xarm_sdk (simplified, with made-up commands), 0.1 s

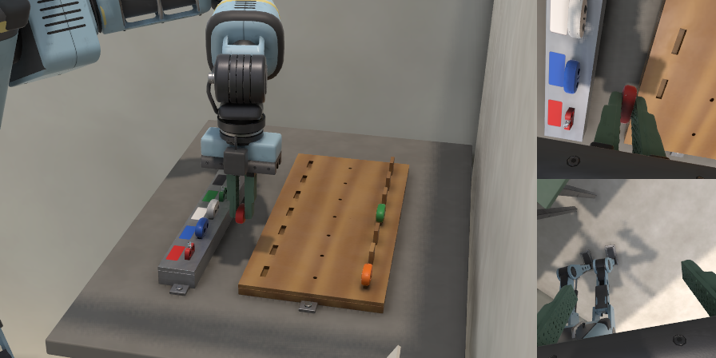R 331 -320 332, 0 0 -100, 0 -100 0, 110. L 445 350 84, 0 1 -100, 83 55 0, 12. Base. Camera 1327 -462 720, -64 63 -44, 70 72 1
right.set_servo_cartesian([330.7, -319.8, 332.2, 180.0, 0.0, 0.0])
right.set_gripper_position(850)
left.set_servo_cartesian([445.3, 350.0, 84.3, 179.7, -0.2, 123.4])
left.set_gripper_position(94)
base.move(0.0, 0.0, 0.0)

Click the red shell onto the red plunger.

right.set_servo_cartesian([330.7, -319.9, 332.0, 180.0, 0.0, 0.0])
left.set_servo_cartesian([434.4, 300.9, 84.6, 179.9, 0.0, 123.4])
left.set_gripper_position(0)
